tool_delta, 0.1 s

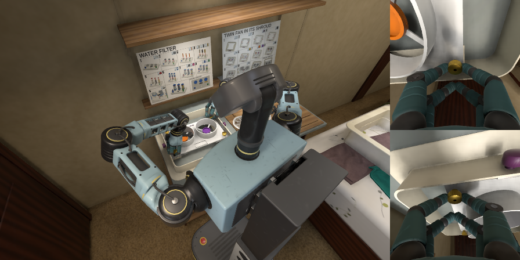R 44 754 848, -43 89 -12, 25 -1 -97, 17, tips 18 -17 131, 19 17 131, -19 5 127, -19 -6 127. L -163 757 586, -27 96 -9, 30 0 -96, 17, tips 19 17 131, 19 -17 131, -19 -5 127, -19 7 127. Base. Camera 828, -4 72 70, 100 6 0

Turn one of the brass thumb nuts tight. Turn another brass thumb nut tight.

R501494501516511535485t500513495i500478491m500491495r500509496 L502492500516504558486t500487495i500521491m500509495r500491495 B500500500
